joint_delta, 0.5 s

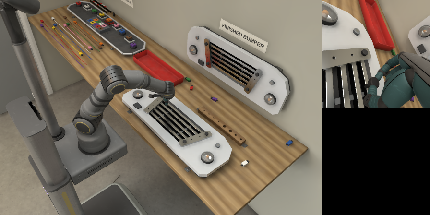R joints 54 26 44 115 29 28 -82, 484 -13 109, 1 0 -100, 74 67 1, 6, tips 15 26 90, 15 52 91, 5 38 53. Torso joints 573. Base. Camera -222 -863 1162, 44 56 -70, 79 -62 0

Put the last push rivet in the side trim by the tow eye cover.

R568450603635573529315494t501509497i502492496m500500500 B500500500
